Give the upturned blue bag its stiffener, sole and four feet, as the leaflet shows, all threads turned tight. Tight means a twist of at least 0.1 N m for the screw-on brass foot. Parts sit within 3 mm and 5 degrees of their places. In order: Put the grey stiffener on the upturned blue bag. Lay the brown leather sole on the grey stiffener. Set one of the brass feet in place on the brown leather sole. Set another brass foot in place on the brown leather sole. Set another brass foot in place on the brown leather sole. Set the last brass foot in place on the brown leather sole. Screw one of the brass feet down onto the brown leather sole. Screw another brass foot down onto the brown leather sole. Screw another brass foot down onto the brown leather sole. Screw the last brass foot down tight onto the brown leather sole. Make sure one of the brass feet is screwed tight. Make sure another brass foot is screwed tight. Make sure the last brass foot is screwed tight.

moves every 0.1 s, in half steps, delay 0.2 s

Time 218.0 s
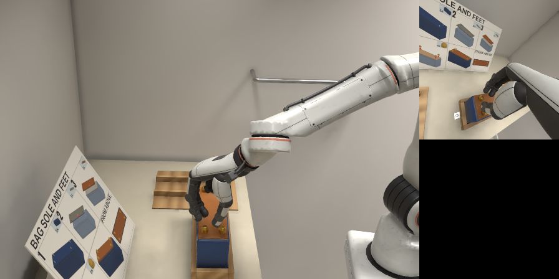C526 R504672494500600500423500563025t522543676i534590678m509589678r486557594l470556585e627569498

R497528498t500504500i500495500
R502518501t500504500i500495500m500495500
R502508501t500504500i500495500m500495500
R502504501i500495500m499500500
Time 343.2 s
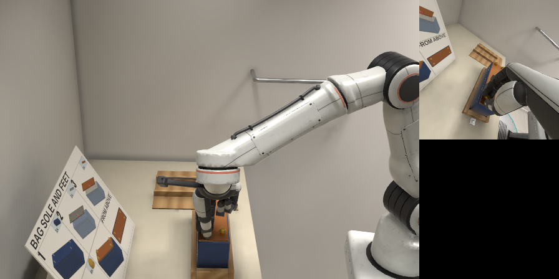C526 R502680493499600500506500600005t514555675i534579677m509584677r486559586l469557578e597576488

Rt509518494i498493497m500489496r500501499l500500499
R506512501498502499500t507514496i499494498m500492497
R506500501t502505499i499498499m500497499r500500499
R505486503t500499500i500501500m500501500r500499501l500500501
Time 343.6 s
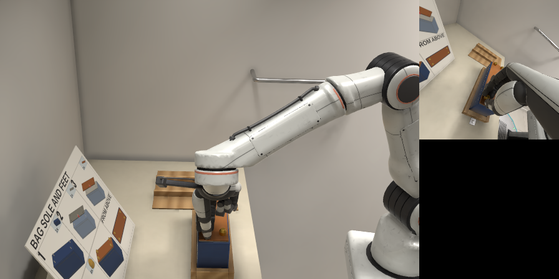C526 R502680493500600501507499600004t514556675i534579677m509584678r486559585l470557577e596577488

R505486503t500498500
R504490500t500498500i500502500m500502500
R503492499t500497500i500503500m500503500l501500500
R502486501t501493500i500507500m500506500r500500501l501500501
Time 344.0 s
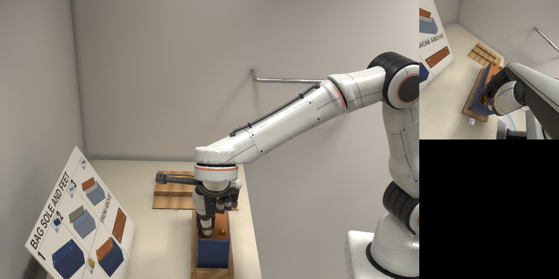C526 R502678493500600500507500600006t514555675i534580677m509584678r486558585l469557577e597576488

R502472508500498500500t504491501i500508501r500500503l501499503
R504462518500494500500t506492501m500502500r500501505l501498505
R502472549500480500500
R501490583500464500500t504498501r500500503
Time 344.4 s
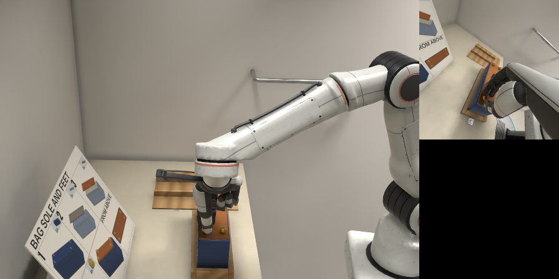C526 R502675493500600500507500600018t515548675i534586677m509590678r486558587l470557578e599576489

R502496602500450500500r499499502l500500502
R503496609502440501500r499499502l500500502
R504498608502436501500r500499502
R505500606502436501500r500499502
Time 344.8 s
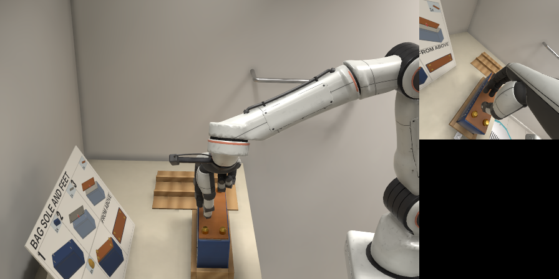C526 R503671509501600499482501598024t521543677i534589678m509589678r486558591l470555583e609572495

R504498603503442504500
R503498593503452504500
R504498571503470504500
R502498549503484504500
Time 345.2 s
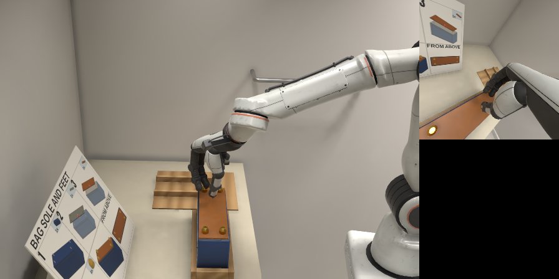C526 R503672531501600499439502579024t521543677i534589678m509589678r486557593l470555584e623569499

R502498524
R502500508502498501500
hold
hold
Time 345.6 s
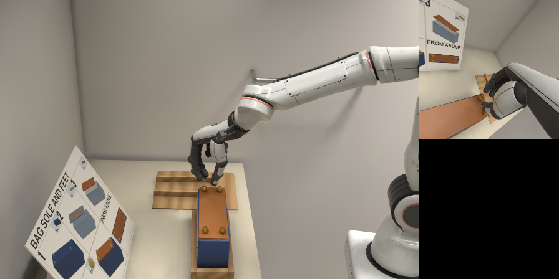C526 R504671542500600500427500569024t521543677i534589678m509589678r486557594l470555584e625569500

hold
R493510496t500503500i500499500
R489522491t501509498i499496499m500497499r500501498l501501498
R492530493t500503499i500498500m500499500r500501500l501500500
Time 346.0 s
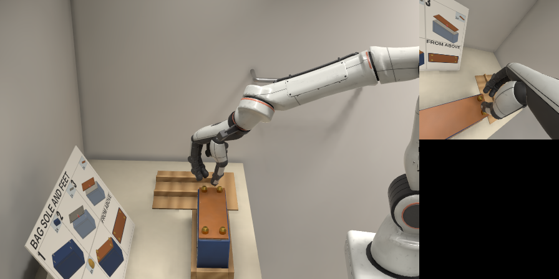C526 R504672542500600500427500568024t521543677i534589678m509589678r486557594l470555584e625569500

R497528496t501508498i499495499m500496499r500500498l500500498
R500522500t500496501i500501500m500500501r500500501l500500501
R502514501t500501500i500499500m500499500
Rt499495502i500502501m500501501
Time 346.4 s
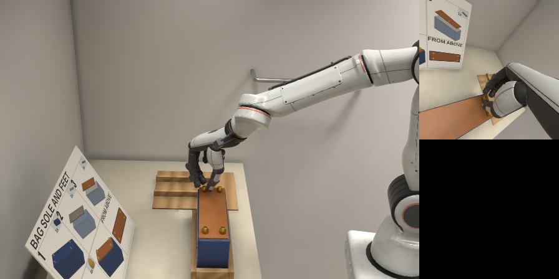C526 R502677541500600500427500569016t522549675i534586678m509587677r486557593l470556584e621570501

Rt499495501r500500501
Rt499498501i500498500m500498500
Rt500502501i500494500m500495500
hold
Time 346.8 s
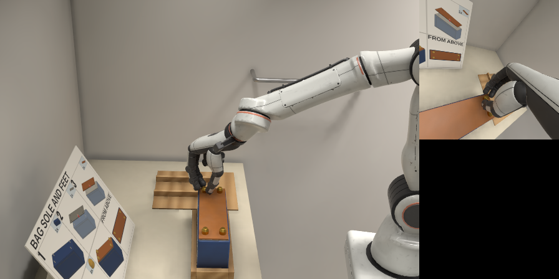C526 R502679541500600500427500568016t522549676i533587678m509587678r486557593l470556584e620570501

R502504501t500503500i500495500m500495500
Rt499500500m500495500
Ri500499500m500495500
Rt500501500i500498500m500500499
